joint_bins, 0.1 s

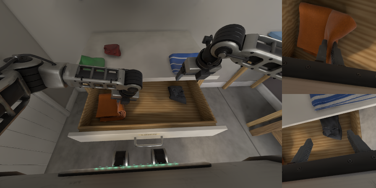R joints 67 61 -68 125 -116 88 61, 427 -233 861, 34 0 -94, 0 -100 0, 86. L joints 74 18 -100 106 59 -102 93, 389 86 753, 22 36 -90, 8 -93 -36, 12. Torso joints 324. Base. Head -3 54. Camera 113 -4 1187, 58 -3 -81, -5 -100 0

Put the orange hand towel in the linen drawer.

128 128 128 128 128 128 128 198 126 124 127 122 127 129 127 19 128 128 128 128 128 128
